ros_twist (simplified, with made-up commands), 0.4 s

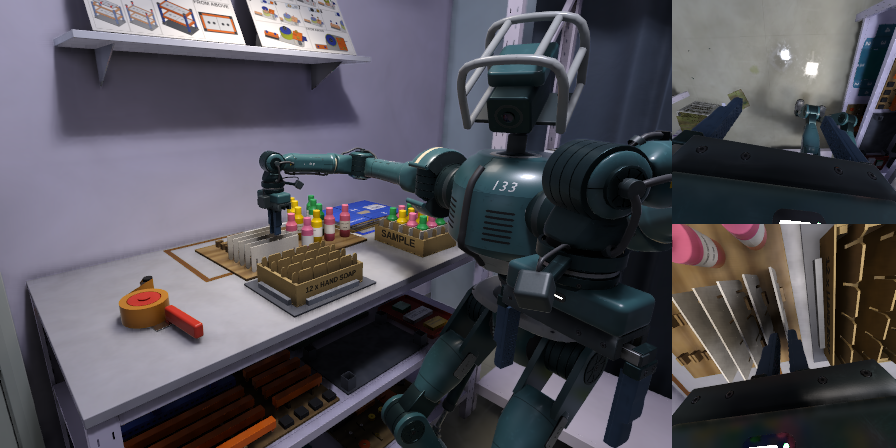R 387 -542 122, -1 0 -100, -28 96 1, 13. L 426 406 239, 0 0 -100, 0 -100 0, 110. Base. Camera 774 610 512, -44 -85 -29, -89 46 0

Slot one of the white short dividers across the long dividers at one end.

right_twist: {linear: {x: 0.000, y: 0.001, z: -0.019}, angular: {x: 0.00, y: 0.00, z: 0.00}}
right_gripper: {position: 0.013}
left_twist: {linear: {x: 0.000, y: 0.000, z: 0.000}, angular: {x: 0.00, y: 0.00, z: 0.00}}
left_gripper: {position: 0.110}
cmd_vel: {linear: {x: 0.000, y: 0.000}, angular: {z: 0.000}}
